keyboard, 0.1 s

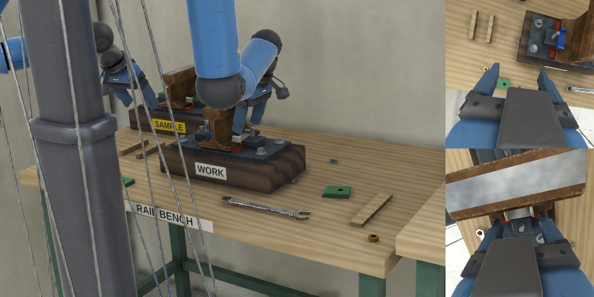R 27 487 1570, -26 95 19, 58 0 81, 76. L -248 412 1589, 30 85 43, 83 -1 -56, 80. Base. Camera 631, -3 33 94, 100 8 0

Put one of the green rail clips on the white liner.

-
